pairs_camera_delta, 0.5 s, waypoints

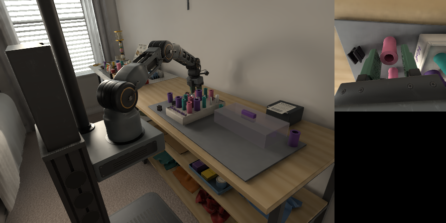R 189 -129 1276, 18 85 50, 68 26 -69, 41. Base. Camera 510, -8 -90 -43

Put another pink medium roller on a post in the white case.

position x=-1 y=-5 z=-3 grip=-19
